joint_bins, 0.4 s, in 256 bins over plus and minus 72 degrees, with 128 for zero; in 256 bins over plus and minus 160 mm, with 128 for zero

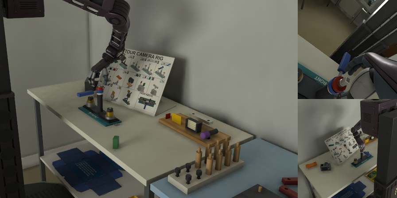R joints 68 30 -118 84 109 -70 -127, 334 -128 160, 0 0 -100, -99 11 0, 48, tips 12 9 104, 20 69 105, 6 70 106, -8 34 56, -18 33 48. Torso joints 852. Base. Camera -425 -1440 636, 59 73 -34, 78 -62 3

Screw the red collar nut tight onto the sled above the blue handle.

133 130 127 135 130 127 131 152 128 128 128 128 128 128 128 128 128 128 128 128 129 128 129 128 128 128 128
